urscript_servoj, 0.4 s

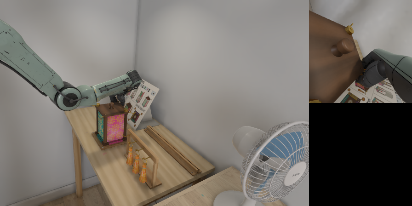R joints -22 32 70 44 -92 -109, 591 372 158, 27 28 -92, -64 76 5, 6, tips 19 43 149, 31 67 150, 8 68 149, -14 52 67. Torso joints 752. Base. Camera 340 -715 660, 37 84 -39, 93 -36 10
servoj([-0.3925, 0.5501, 1.2211, 0.7747, -1.6097, -1.9079])
rq_move(242)
set_thumb([0.019, 0.043, 0.149])
set_index([0.031, 0.067, 0.150])
set_middle([0.008, 0.068, 0.149])
set_ring([-0.014, 0.052, 0.067])
set_torso([0.752])
set_base([0.000, 0.000, 0.0000])

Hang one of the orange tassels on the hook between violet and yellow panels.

servoj([-0.3931, 0.5507, 1.2182, 0.7738, -1.6081, -1.9091])
rq_move(238)
set_thumb([0.019, 0.042, 0.149])
set_index([0.031, 0.068, 0.150])
set_middle([0.008, 0.069, 0.149])
set_ring([-0.013, 0.052, 0.067])
set_base([0.000, 0.000, -0.0001])
